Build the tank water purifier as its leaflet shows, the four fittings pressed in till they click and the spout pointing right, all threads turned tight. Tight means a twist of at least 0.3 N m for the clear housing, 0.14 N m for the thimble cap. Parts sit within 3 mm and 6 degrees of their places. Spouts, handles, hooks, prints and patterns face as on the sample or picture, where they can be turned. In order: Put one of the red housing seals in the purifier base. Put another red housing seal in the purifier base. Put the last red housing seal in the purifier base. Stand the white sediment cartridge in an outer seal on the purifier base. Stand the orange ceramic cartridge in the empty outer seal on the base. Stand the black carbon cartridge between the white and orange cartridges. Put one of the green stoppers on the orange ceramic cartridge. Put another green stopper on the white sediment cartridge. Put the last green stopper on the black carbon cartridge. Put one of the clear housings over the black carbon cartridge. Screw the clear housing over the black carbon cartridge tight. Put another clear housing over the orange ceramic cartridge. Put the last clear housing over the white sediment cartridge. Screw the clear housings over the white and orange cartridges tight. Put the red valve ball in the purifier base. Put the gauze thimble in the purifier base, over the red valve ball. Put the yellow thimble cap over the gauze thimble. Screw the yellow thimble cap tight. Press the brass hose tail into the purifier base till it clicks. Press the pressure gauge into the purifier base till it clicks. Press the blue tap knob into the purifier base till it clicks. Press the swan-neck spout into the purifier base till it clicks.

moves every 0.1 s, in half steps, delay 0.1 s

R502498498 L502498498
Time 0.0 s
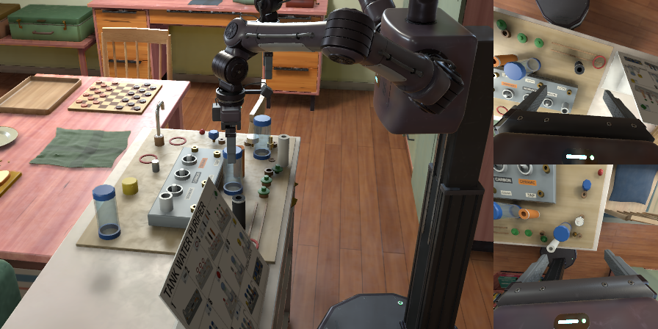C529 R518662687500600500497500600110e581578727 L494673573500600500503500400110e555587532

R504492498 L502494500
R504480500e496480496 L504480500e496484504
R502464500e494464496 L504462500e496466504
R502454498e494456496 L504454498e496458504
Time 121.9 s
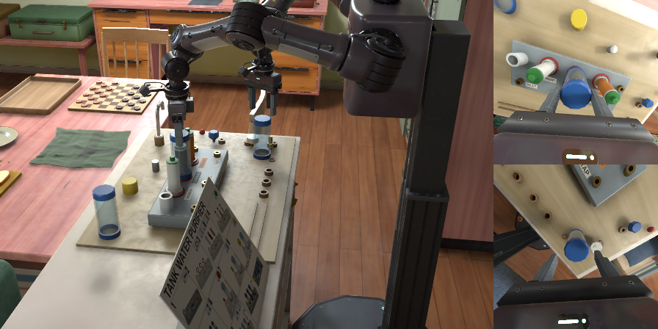C529 R515691674500600500422500562071e551594732 L455690623500600500514500599057e507593573

L504498496502610502500e498504504
L504498496502612500500e498508504
L504498496500610500500e499508510
L504498496500610500500e501504508
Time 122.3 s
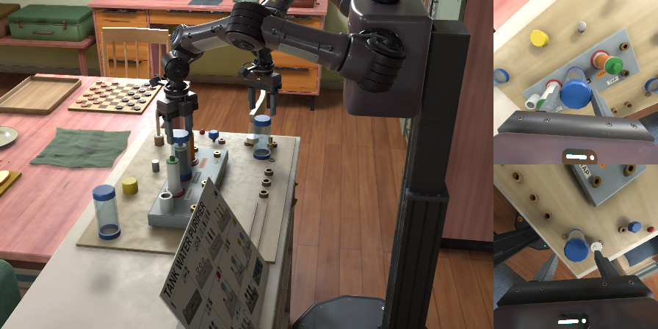C529 R515691674500600500422500562071e551594732 L455690623500600500584500554057e507593573

L504498496500610500500e501504508
L504498496500612500500e501504508
L504498496500612500500e501502508
L504498498500610500500
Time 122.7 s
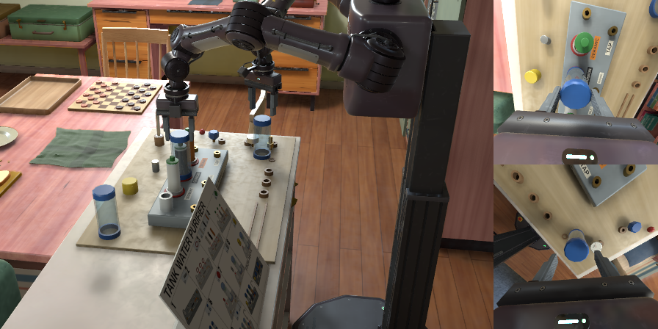C529 R515691674500600500422500562071e551594732 L455690623500600500596500473057e507593573

L504498498500608500500
L504498498500598500500
L504498496500578500500
L504496496500544500500
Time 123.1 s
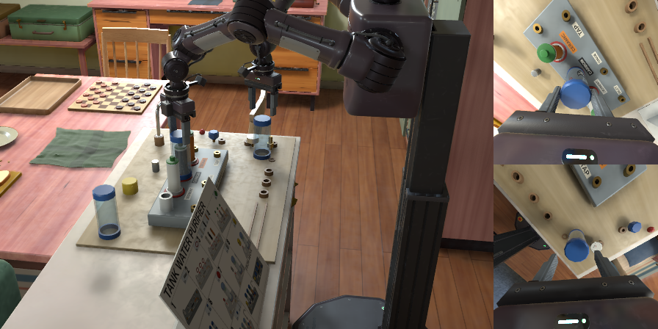C529 R515691674500600500422500562071e551594732 L455690623500600500550500414057e509588576

L504496496500516500500
hold
hold
L504496496500498500508
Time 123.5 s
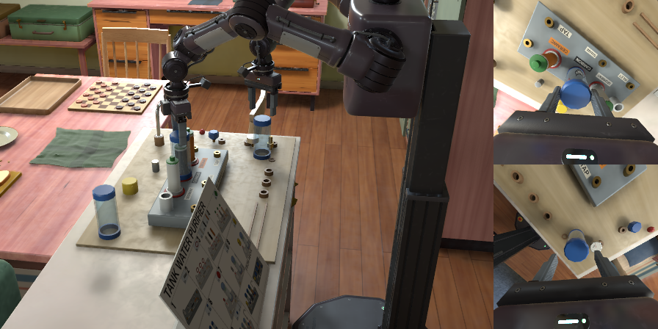C529 R515691674500600500422500562071e551594732 L455690623500600500538500408057e509587576

hold
hold
hold
hold
L504498498
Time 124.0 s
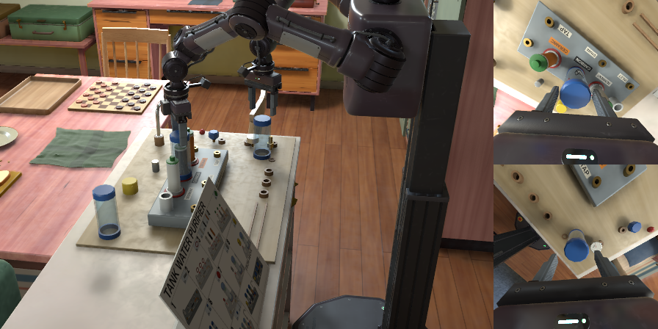C529 R515691674500600500422500562071e551594732 L455690623500600500539500408065e509587576

L502500498500494500500
L502500498500468500500
L502500500500436500500
L502500498500410500500
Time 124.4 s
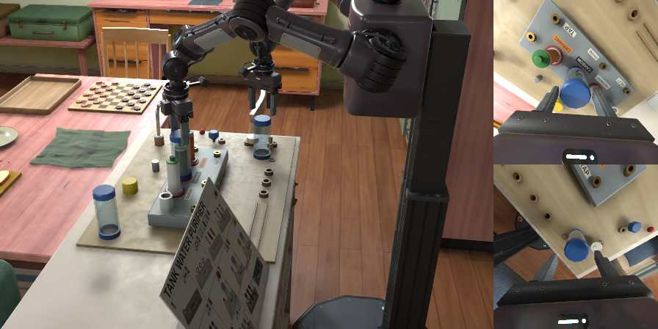C529 R515691674500600500422500562071e551594732 L455690623500600500561500421065e508589575

L502498496500394502500
L504498496500390500500
L504498498502388500500
L504500498500388500500
